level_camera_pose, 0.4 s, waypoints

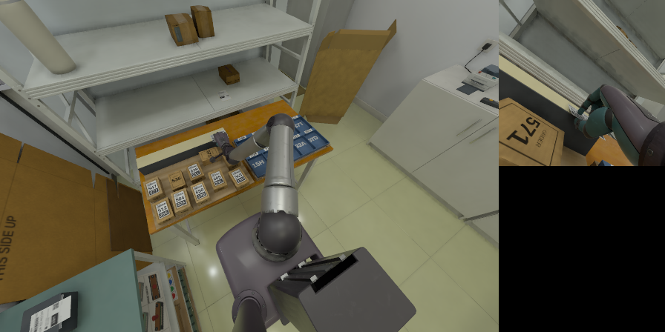R -205 771 715, -34 71 62, -34 -70 62, 0, tips 15 36 123, 16 58 124, 7 44 68, -10 41 61, -21 40 55. Base. Camera 1619, 0 83 56, 100 0 0
R449693429466571562466430562000t500500500i500500500m500500500r500500500l500500500 B500500500

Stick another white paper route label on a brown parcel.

R449692428466571562466429562000i500501500l500500501
